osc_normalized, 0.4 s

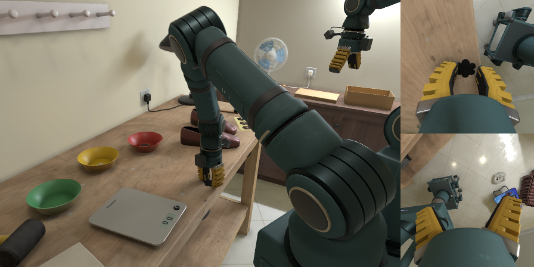R 350 -390 361, 0 0 -100, 0 -100 0, 87. L 502 28 15, -5 -1 -100, -100 -6 5, 35. Camera -79 550 536, 71 -57 -41, -62 -79 3

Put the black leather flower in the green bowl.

[0.000, 0.000, 0.000, 0.000, 0.000, 0.000, -1.00, -0.134, 0.044, -0.001, 0.000, 0.000, 0.000, 0.24]
